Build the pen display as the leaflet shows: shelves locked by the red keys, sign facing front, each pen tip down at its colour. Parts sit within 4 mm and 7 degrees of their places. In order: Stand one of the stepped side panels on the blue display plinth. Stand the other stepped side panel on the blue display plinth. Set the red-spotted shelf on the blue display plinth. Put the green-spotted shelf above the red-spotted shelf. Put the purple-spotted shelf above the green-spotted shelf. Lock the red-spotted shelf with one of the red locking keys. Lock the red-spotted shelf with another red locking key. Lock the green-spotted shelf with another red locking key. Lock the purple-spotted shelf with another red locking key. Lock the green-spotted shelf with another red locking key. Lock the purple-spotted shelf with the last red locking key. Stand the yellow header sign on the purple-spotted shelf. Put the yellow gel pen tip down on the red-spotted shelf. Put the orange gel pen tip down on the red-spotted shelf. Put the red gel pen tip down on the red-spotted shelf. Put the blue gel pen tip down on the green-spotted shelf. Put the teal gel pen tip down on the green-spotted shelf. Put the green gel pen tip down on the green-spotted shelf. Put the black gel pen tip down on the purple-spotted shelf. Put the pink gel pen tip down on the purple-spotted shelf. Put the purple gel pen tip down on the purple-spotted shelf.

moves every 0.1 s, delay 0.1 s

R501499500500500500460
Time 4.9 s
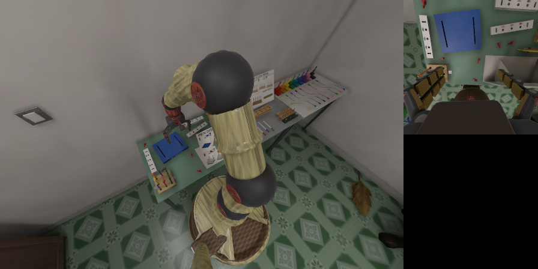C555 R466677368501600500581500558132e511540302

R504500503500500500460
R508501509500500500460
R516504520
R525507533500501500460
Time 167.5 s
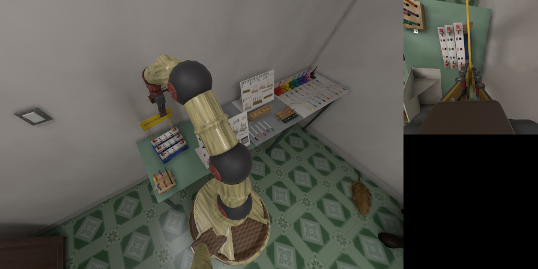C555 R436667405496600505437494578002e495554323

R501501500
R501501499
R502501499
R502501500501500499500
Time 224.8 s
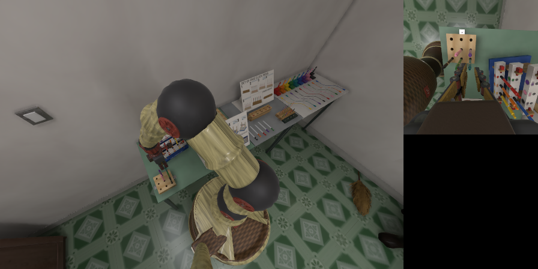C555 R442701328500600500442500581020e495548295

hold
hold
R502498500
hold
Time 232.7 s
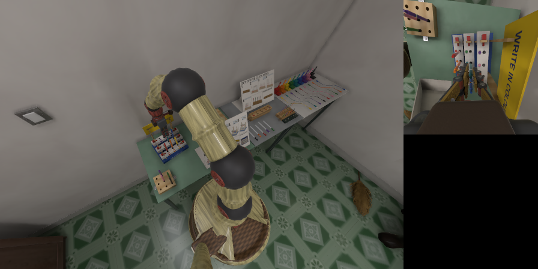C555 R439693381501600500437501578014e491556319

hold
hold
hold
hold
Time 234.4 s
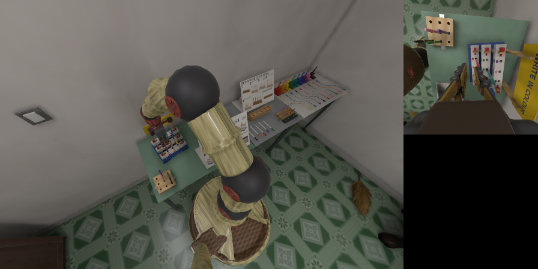C555 R442688355501600501439500579020e498547303

R508518447500501501500
R508518447499501501500
R508517449499502501500
R507517452
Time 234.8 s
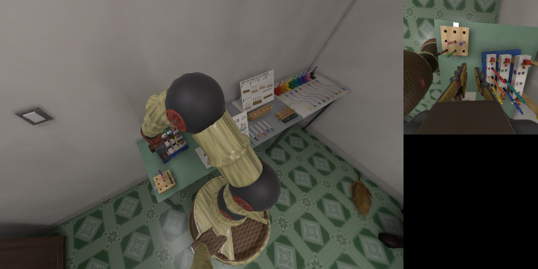C555 R445696335500600501441499580020e499546295

R506514458
R505511466499501500500
R504507477
R503504486
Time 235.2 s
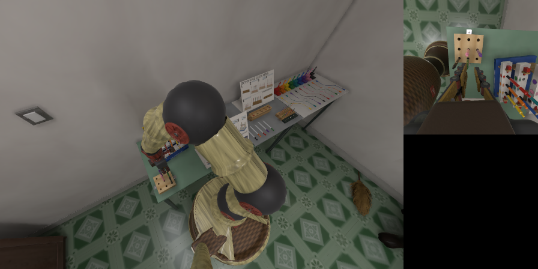C555 R447701321501600501442500581020e499546291

R502500494499500501500
hold
hold
hold
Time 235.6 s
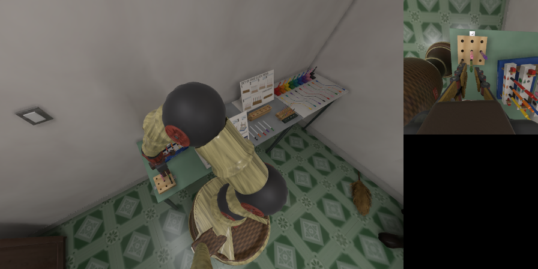C555 R447701319500600500442500581020e499546290

hold
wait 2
R501504500
R501511501500500501500
R501519501499500502500
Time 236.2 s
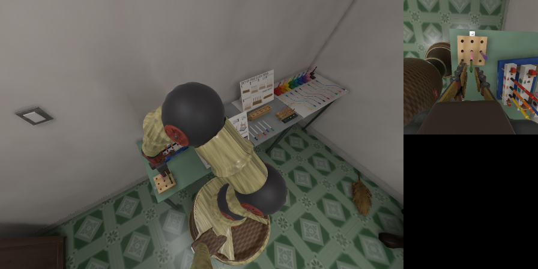C555 R447704319500600500442500581020e497547291

R501521501
R501518500499500502500
R501511500500500502500
R502504500
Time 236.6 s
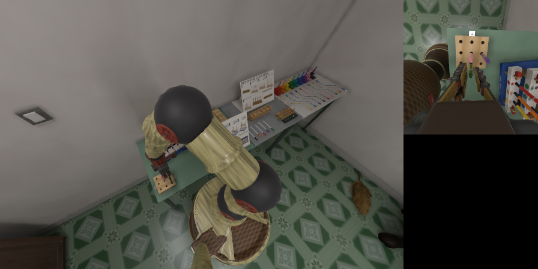C555 R447711319497600499442500581020e494551294

R502500500
hold
R501499500500500500489
hold
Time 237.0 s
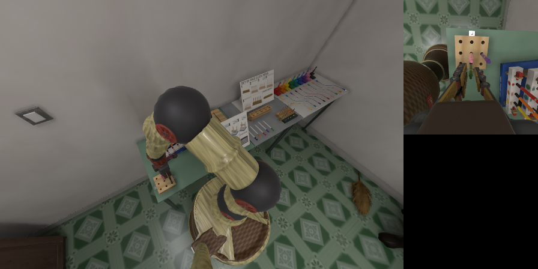C555 R447712320497600499442499581020e493551295

hold
hold
hold
hold
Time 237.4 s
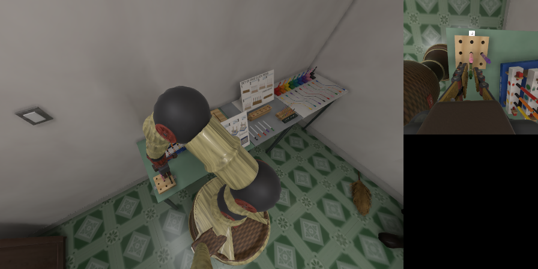C555 R447712320497600499442499581010e493551295

R501498500
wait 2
R501491499
R501482500
R500467502
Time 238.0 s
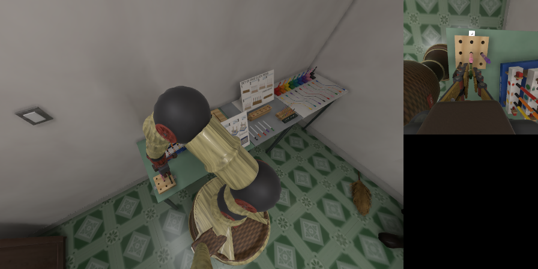C555 R447710320497600499442499581010e495549293

R500457505
R494453517
R489458530
R484466542
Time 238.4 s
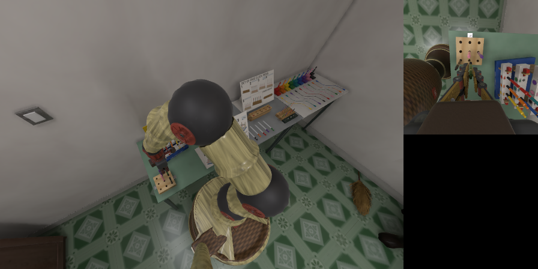C555 R445694324497600499442499581010e503543290

R481472548
R480475550
R481476550
R482478550501499500500
